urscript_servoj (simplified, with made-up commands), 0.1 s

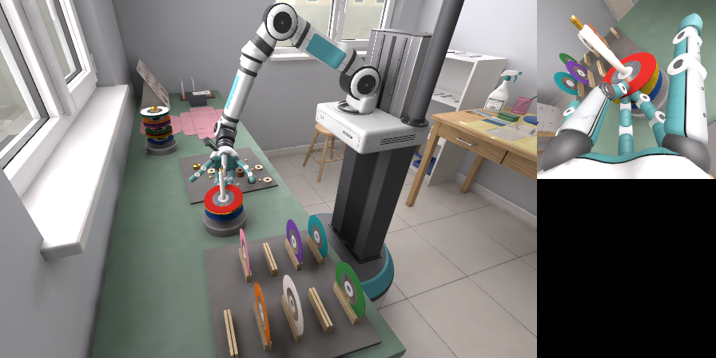R joints 11 52 105 84 69 22, 605 132 113, 22 90 -36, -5 -36 -93, 0, tips 0 -7 147, 98 -32 141, 6 7 147, -6 5 149, -89 -29 145. Torso joints 650. Base. Camera 719 864 606, -29 -79 -54, -94 33 2
servoj([0.1922, 0.9135, 1.8270, 1.4652, 1.2098, 0.3865])
rq_move(255)
set_thumb([0.000, -0.007, 0.147])
set_index([0.098, -0.032, 0.141])
set_middle([0.006, 0.007, 0.147])
set_ring([-0.006, 0.005, 0.149])
set_little([-0.089, -0.029, 0.145])
set_torso([0.650])
set_base([0.000, 0.000, 0.0000])

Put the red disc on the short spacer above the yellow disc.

servoj([0.1887, 0.9129, 1.8271, 1.4678, 1.2076, 0.3874])
set_thumb([0.000, -0.008, 0.147])
set_index([0.100, -0.032, 0.140])
set_middle([0.006, 0.008, 0.147])
set_ring([-0.007, 0.006, 0.147])
set_base([0.000, 0.000, 0.0001])
